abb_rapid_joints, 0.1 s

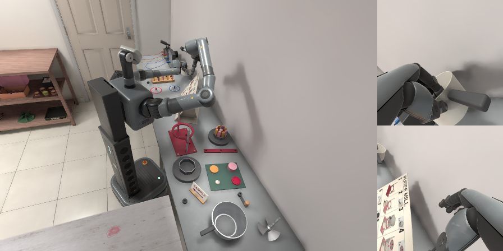R joints 97 70 -50 97 -96 98 -132, 519 -121 410, 0 0 -100, 100 0 0, 96, tips 17 -13 122, 29 106 123, 6 107 125, -18 107 121. L joints 57 39 -45 55 13 -47 62, 846 341 126, 40 15 -91, -85 -32 -42, 0, tips 17 -41 122, 24 -57 124, 6 -54 124, -14 -61 121. Torso joints 627. Base. Camera -412 -922 1023, 54 49 -68, 72 -69 8
T_ROB_R: MoveAbsJ [97.1,70.1,-49.6,97.0,-95.7,98.0,-131.9], vmax, fine, tool0;
T_ROB_R: g_MoveTo 96.0;
T_ROB_R: Set_thumb [16.8,-12.7,121.9];
T_ROB_R: Set_index [29.1,106.0,123.5];
T_ROB_R: Set_middle [5.6,107.0,124.6];
T_ROB_R: Set_ring [-18.0,106.8,121.1];
T_ROB_L: MoveAbsJ [56.8,39.4,-44.5,55.4,12.6,-46.6,62.0], vmax, fine, tool0;
T_ROB_L: g_MoveTo 0.0;
T_ROB_L: Set_thumb [16.7,-40.6,122.5];
T_ROB_L: Set_index [24.4,-57.1,124.1];
T_ROB_L: Set_middle [5.6,-54.0,124.4];
T_ROB_L: Set_ring [-13.8,-61.0,120.6];
Set_torso [627.4];
Set_base [0.0,0.0,0.0];

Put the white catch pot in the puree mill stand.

T_ROB_R: MoveAbsJ [97.1,70.2,-49.5,97.3,-95.6,98.0,-131.8], vmax, fine, tool0;
T_ROB_L: MoveAbsJ [53.4,44.3,-41.8,66.9,13.3,-52.7,61.5], vmax, fine, tool0;
T_ROB_L: Set_thumb [22.6,-74.6,103.5];
T_ROB_L: Set_index [22.4,-36.0,114.0];
T_ROB_L: Set_middle [5.6,-41.3,117.5];
T_ROB_L: Set_ring [-13.9,-57.3,119.7];
